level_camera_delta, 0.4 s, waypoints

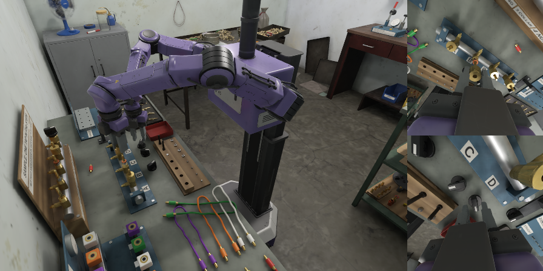R -288 654 848, 0 100 0, -100 0 2, 30. L -294 540 649, 0 100 0, -81 0 58, 27. Base. Camera 1548, -1 61 79, 100 1 0

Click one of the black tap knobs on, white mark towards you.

R501531501500498500500 L499540500500501500473 B500500500
